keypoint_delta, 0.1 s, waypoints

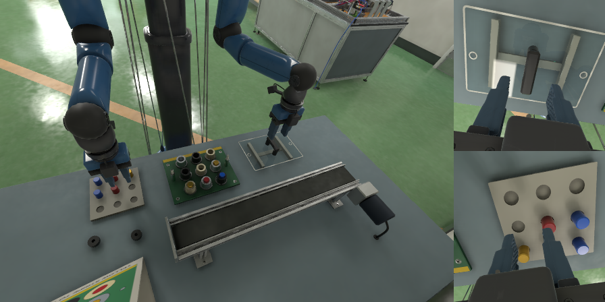R -249 539 318, 1 100 0, -92 1 -39, 32. L 244 503 523, 0 100 1, -92 0 -39, 46. Base. Camera 614, 9 76 64, 99 -12 0

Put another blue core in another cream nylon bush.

R457507482497501500497500500 L501500501498500499498501497 B500500500
